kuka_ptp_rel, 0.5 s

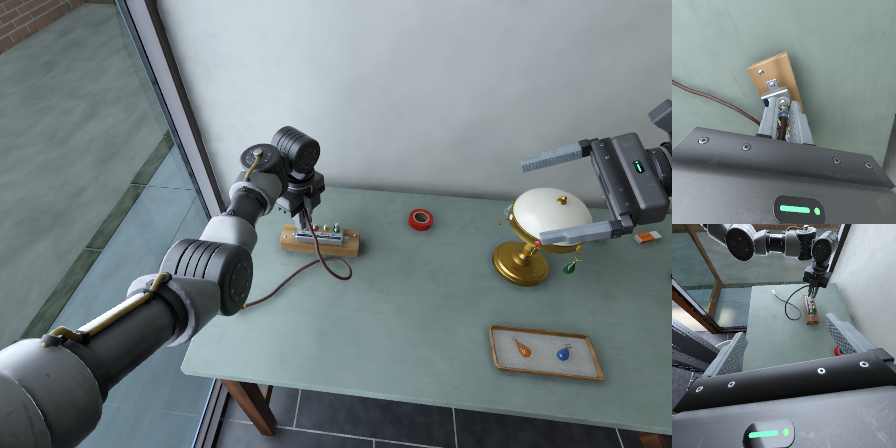R joints 64 59 -47 105 -65 33 -135, 507 -232 360, 5 87 -49, 98 6 19, 110. L joints 50 -6 0 46 -32 -97 -85, 671 149 76, 0 -1 -100, 85 -53 0, 16. Torso joints 817. Camera 128 9 710, 65 8 -76, 12 -99 0

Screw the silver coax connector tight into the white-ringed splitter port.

L: PTP_REL {A1 -1.25, A2 -0.55, A3 -2.27, A4 2.43, A5 11.91, A6 -0.86, A7 17.14}
L: GRIP(6.0)
